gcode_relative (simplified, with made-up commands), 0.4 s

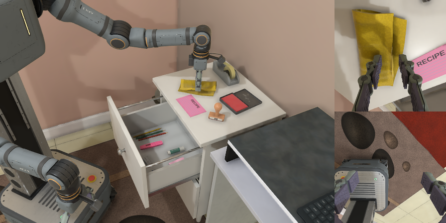R 423 -216 184, 0 0 -100, 0 -100 0, 106. L 574 450 308, 0 0 -100, 35 -94 0, 32. Camera 870 -521 1048, -31 68 -67, 91 41 0

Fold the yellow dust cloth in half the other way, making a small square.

T2 G91 G1 X0.0 Y0.5 Z-9.9
